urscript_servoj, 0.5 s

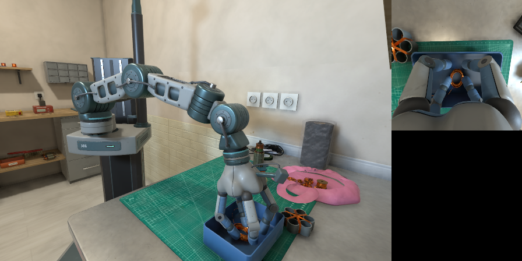R joints -24 -35 70 44 6 51 144, 544 574 33, 20 19 -96, 2 -98 -19, 41, tips 0 -29 157, 28 0 158, 0 31 158, -31 0 158. Torso joints 537. Camera 920 447 356, -97 0 -23, -1 100 2
servoj([-0.4224, -0.6114, 1.2182, 0.7618, 0.1129, 0.8877, 2.5097])
rq_move(190)
set_thumb([0.000, -0.029, 0.157])
set_index([0.028, 0.000, 0.158])
set_middle([0.000, 0.031, 0.158])
set_ring([-0.031, 0.000, 0.158])
set_torso([0.537])

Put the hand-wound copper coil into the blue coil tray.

servoj([-0.4211, -0.6125, 1.2175, 0.7630, 0.1126, 0.8869, 2.5095])
rq_move(192)
set_thumb([0.000, -0.040, 0.157])
set_index([0.040, 0.000, 0.158])
set_middle([0.000, 0.018, 0.149])
set_ring([-0.017, 0.000, 0.148])
